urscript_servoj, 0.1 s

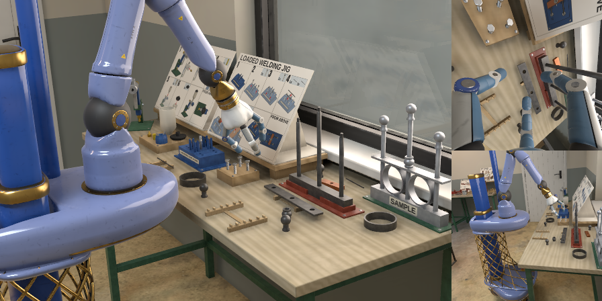R joints -17 13 -11 137 17 2 38, 482 44 147, 47 3 -88, 60 -75 29, 62, tips 0 -47 147, 30 18 147, -30 17 147. Torso joints 526. Base. Camera -398 -1481 710, 44 84 -31, 88 -47 -5
servoj([-0.2959, 0.2356, -0.1872, 2.3837, 0.3006, 0.0422, 0.6626])
rq_move(144)
set_thumb([0.000, -0.047, 0.147])
set_index([0.030, 0.018, 0.147])
set_middle([-0.030, 0.017, 0.147])
set_torso([0.526])
set_base([0.000, 0.000, 0.0000])

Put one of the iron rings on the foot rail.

servoj([-0.5748, 0.2605, -0.3443, 2.2830, 0.1757, 0.2843, 0.7413])
rq_move(183)
set_thumb([0.000, -0.034, 0.147])
set_index([0.020, 0.012, 0.147])
set_middle([-0.020, 0.011, 0.147])
